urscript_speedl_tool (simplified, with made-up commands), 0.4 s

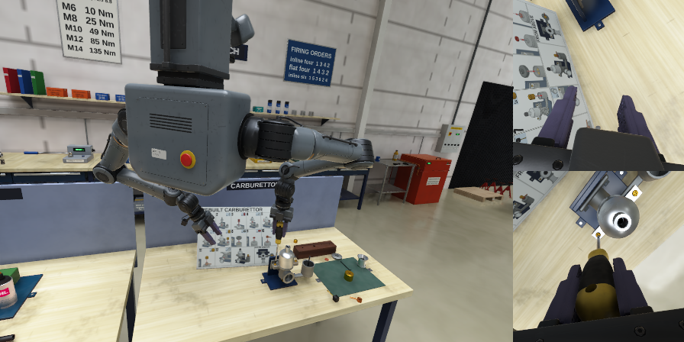R 150 545 944, 0 100 0, 95 0 -32, 34. L -138 606 961, 58 81 9, -30 31 -90, 50. Base. Camera 841, 2 27 96, 100 -9 0

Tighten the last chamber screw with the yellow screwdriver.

right: speedl(in_tool([-0.001, 0.000, 0.002, -0.01, 0.00, -2.14]), a=5)
right: rq_move(255)
left: speedl(in_tool([0.000, 0.000, 0.000, 0.00, 0.00, 0.00]), a=5)
left: rq_move(120)
set_base([0.000, 0.000, 0.000])
